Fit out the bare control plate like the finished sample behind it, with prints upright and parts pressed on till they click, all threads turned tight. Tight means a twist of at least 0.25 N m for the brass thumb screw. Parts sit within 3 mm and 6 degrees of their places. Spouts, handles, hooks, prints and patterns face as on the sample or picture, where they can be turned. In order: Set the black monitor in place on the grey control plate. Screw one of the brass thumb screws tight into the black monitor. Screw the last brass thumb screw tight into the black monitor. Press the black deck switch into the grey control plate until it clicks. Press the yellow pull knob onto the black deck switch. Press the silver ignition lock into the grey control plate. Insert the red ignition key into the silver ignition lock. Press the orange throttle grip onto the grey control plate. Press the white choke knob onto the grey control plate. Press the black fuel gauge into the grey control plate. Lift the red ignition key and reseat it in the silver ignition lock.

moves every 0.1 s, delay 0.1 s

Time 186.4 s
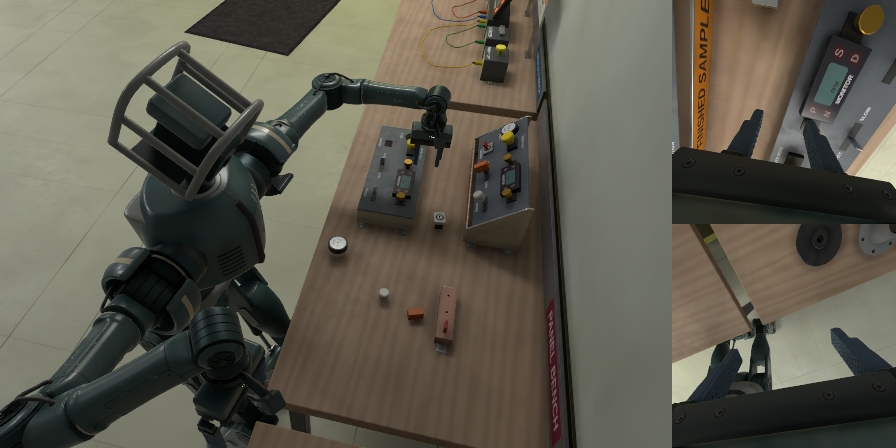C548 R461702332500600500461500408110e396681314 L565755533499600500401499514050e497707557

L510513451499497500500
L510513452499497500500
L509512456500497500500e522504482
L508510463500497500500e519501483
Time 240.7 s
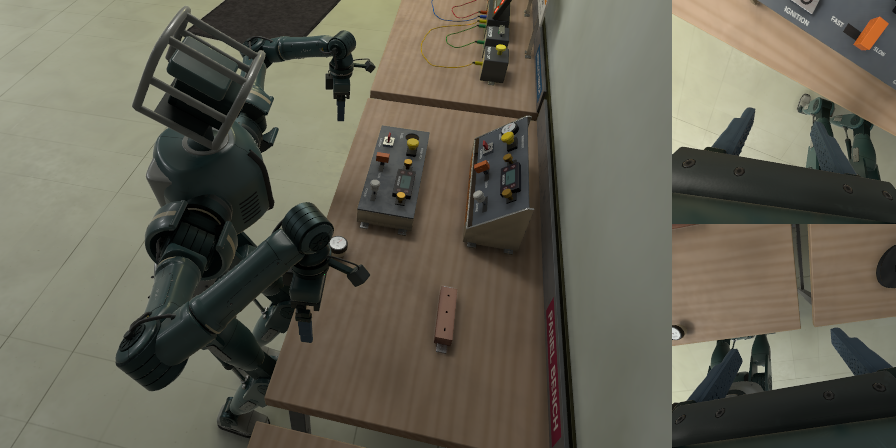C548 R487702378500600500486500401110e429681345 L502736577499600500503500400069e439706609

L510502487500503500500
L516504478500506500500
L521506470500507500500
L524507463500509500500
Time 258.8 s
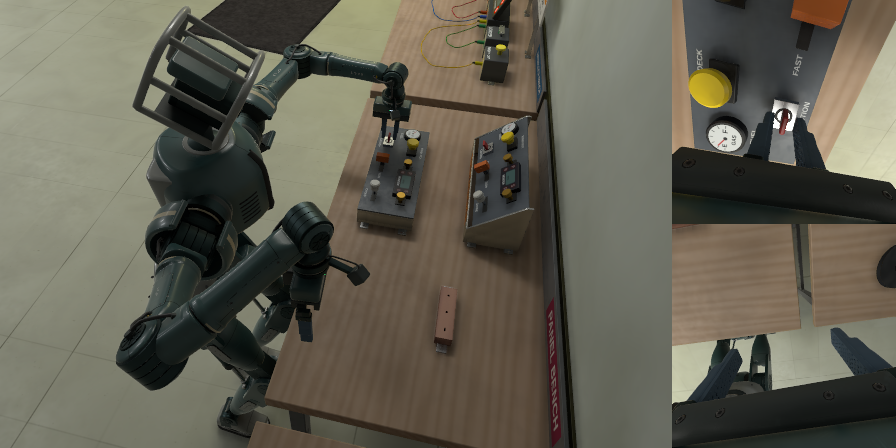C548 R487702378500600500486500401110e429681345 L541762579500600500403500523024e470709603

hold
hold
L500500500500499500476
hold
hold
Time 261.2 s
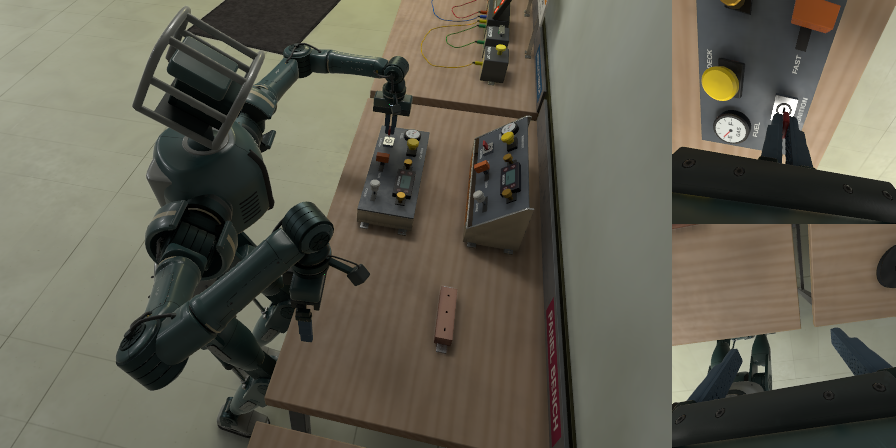C548 R487702378500600500486500401110e429681345 L541756579500600500402500522006e470708603

hold
L501502500500501500500
L501504500
L500504501
L500504501
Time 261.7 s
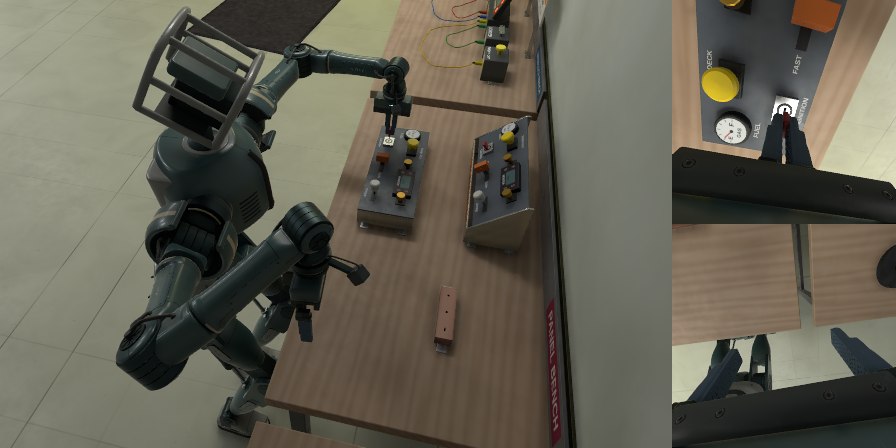C548 R488702378500600500486500401110e429681345 L541757579500600500403500523006e471708602

L500506500
L500507500
hold
L500501500
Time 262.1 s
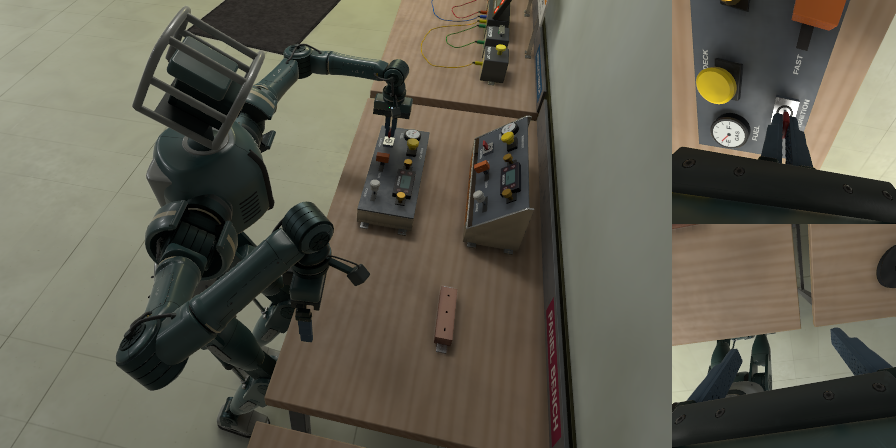C548 R487702378500600500486500401110e429681345 L541759579500600500403500523006e470709603

hold
hold
L500503500
L500506500
L500508500
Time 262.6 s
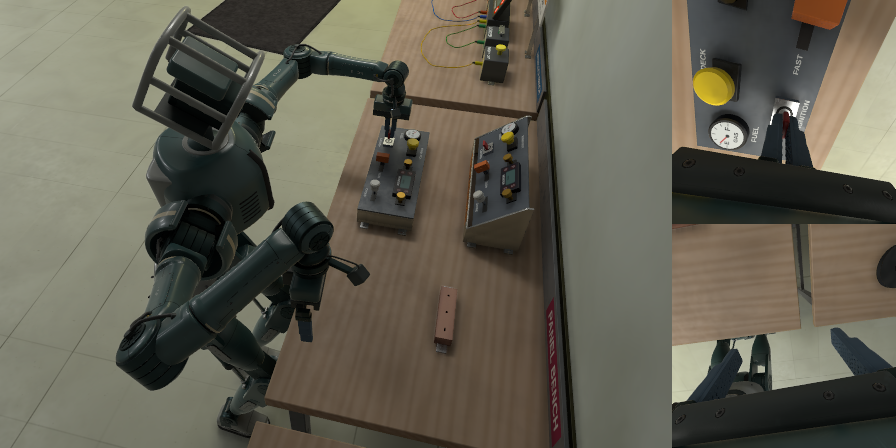C548 R487702378500600500486500401110e429681345 L541760579500600500403500523006e470709603

L500508500
L500508500
L500509500
L500509500
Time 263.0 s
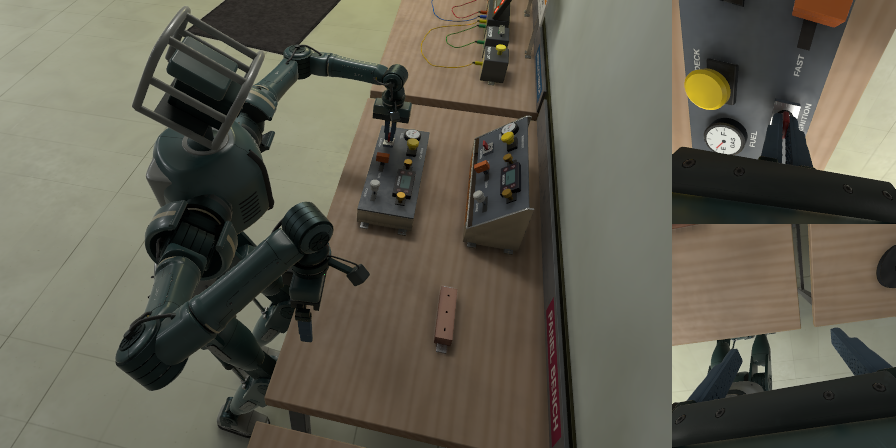C548 R487702378500600500486500401110e429681345 L541763579500600500403500523006e470709603

L500509500
L500512500
L500515500
hold
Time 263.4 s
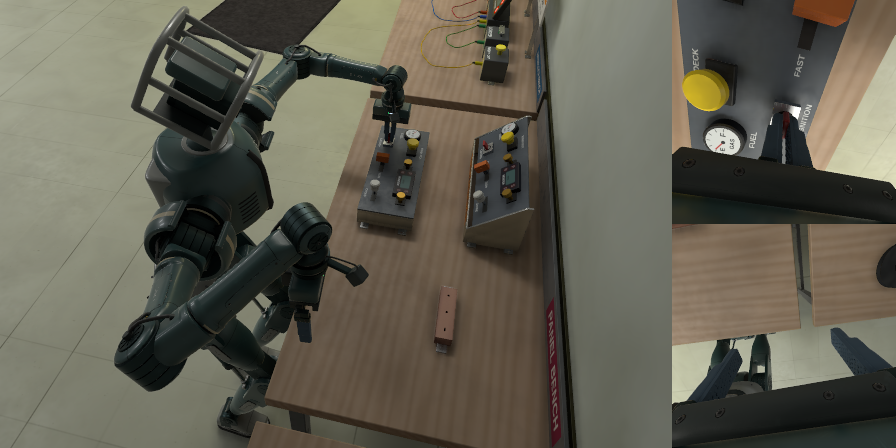C548 R487702378500600500486500401110e429681345 L541763579501600500403501523006e470709603

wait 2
L500510500
L500505500
L501503500
L501501500
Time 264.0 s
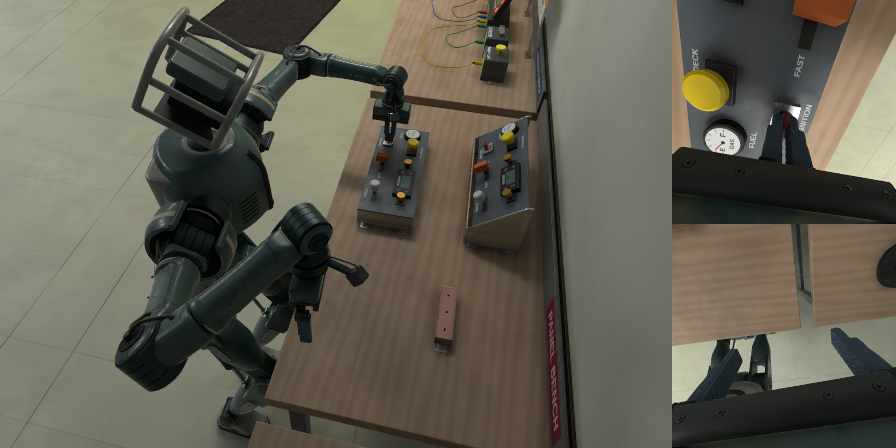C548 R487702378500600500486500401110e429681345 L541763579500600500403500523006e470709603

hold
hold
L501501500500500500512
hold
hold
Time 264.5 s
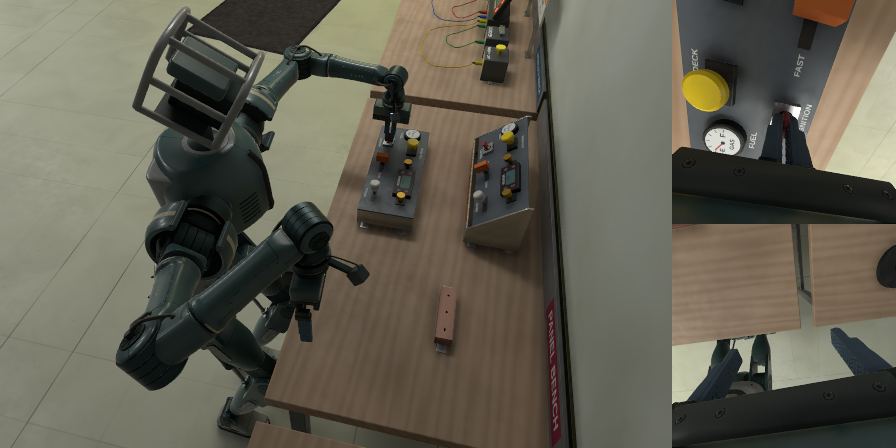C548 R487702378500600500486500401110e429681345 L541763579500600500403499523013e471709602

hold
hold
hold
L500492500e499495501
L500482500500500499540
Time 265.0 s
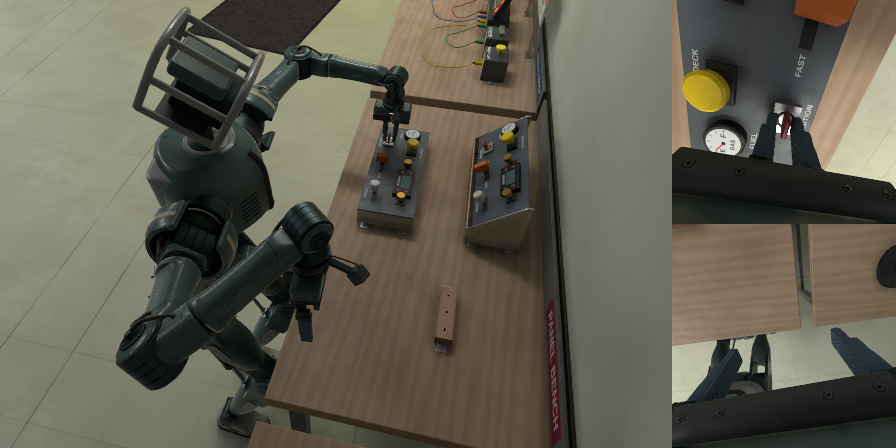C548 R488702378500600500486500401110e429681345 L541763579499600500403499523018e471709603

L500470500500500499540
L500461500500500500540
L500452500500500500540
L497448499500500500534
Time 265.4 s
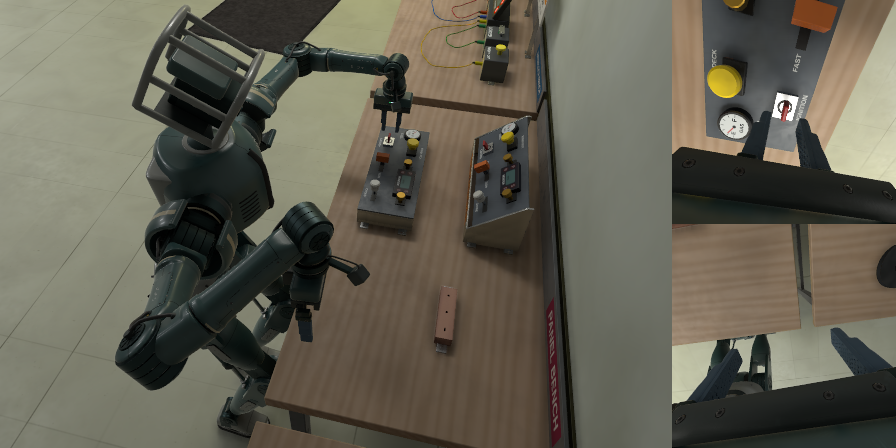C548 R487702378500600500486500401110e429681345 L541749579500600500403500523041e471706602

L487451494
L476459489
L468470486
L465481485
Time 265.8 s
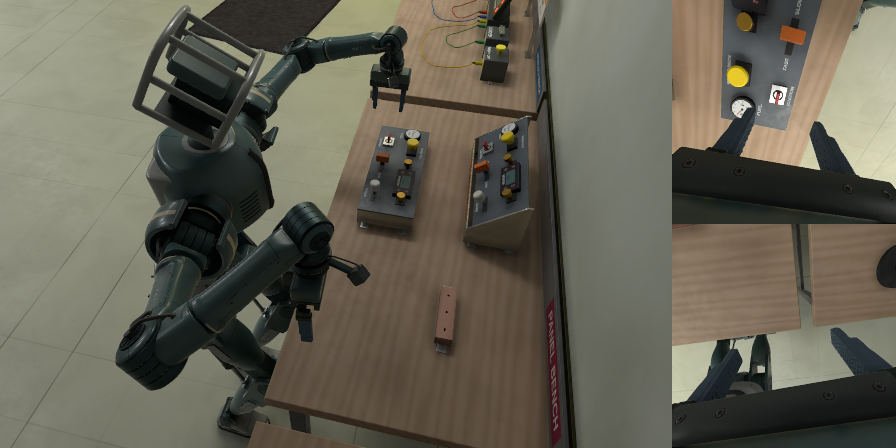C548 R488702378500600500486500401110e429681345 L534729576501600500403501523070e469703603

L471489487
Re500500501 L480493491e489496503
L490497495499500501500e494497502
Le498498500
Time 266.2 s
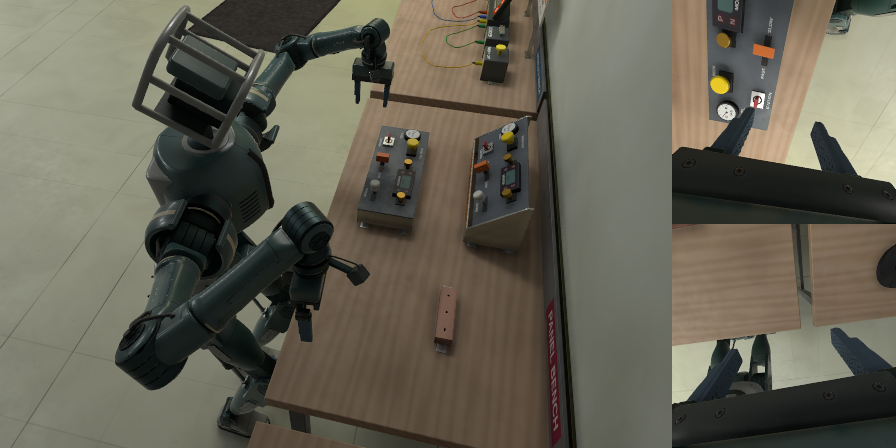C548 R487702378500600500486500401110e429681345 L523724571501600500403501523070e465702605

hold
hold
hold
hold
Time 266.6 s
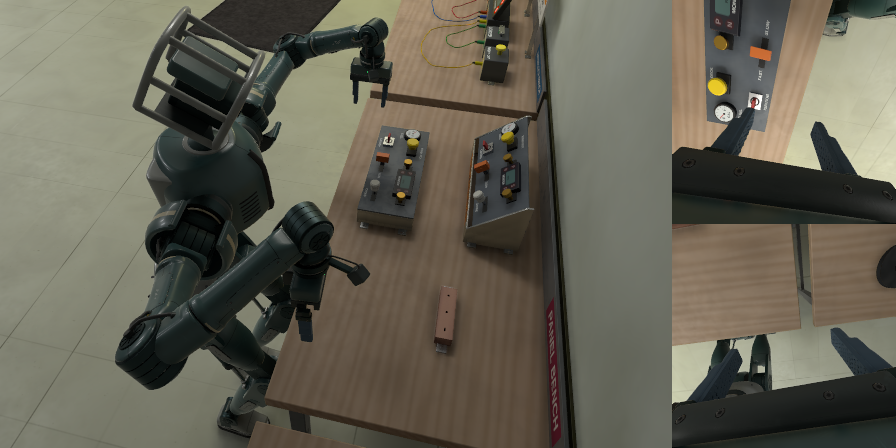C548 R487702378500600500486500401110e429681345 L523724571500600499403500523070e465702605

hold
hold
hold
hold
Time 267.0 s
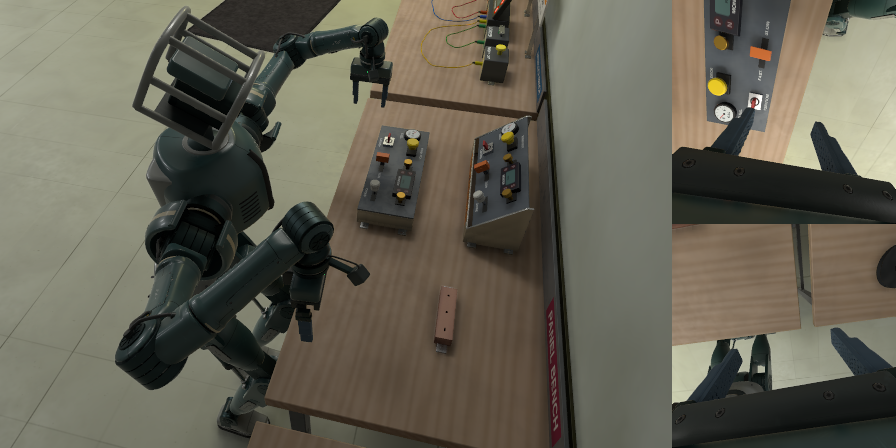C548 R487702378500600500486500401110e429681345 L523724571500600499403500523070e465702605

hold
hold
hold
hold
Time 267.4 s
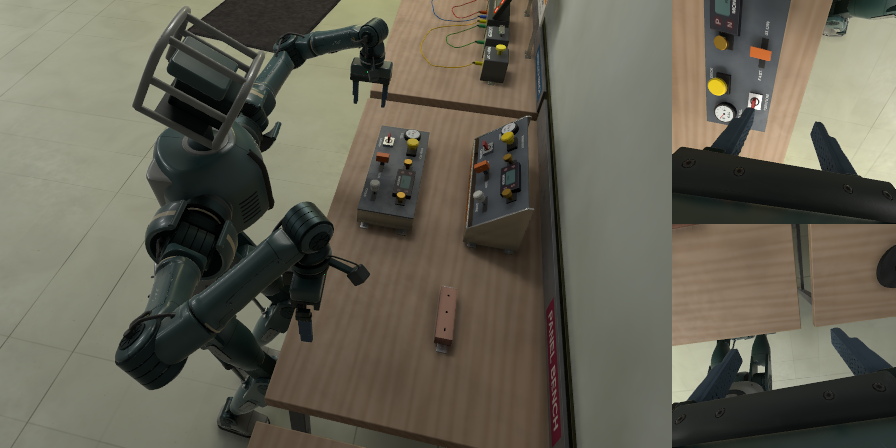C548 R487702378500600500486500401110e429681345 L523724571500600499403500523070e465702605

done
